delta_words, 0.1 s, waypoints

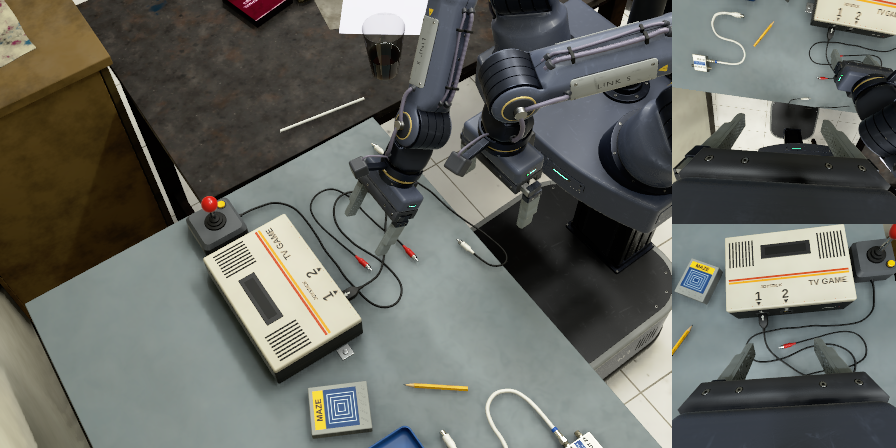R -37 1229 789, -43 87 -26, -53 0 85, 85. L 155 1021 711, 0 100 0, -58 0 82, 110. Camera 1345, -6 84 55, 100 7 0

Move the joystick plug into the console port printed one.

done
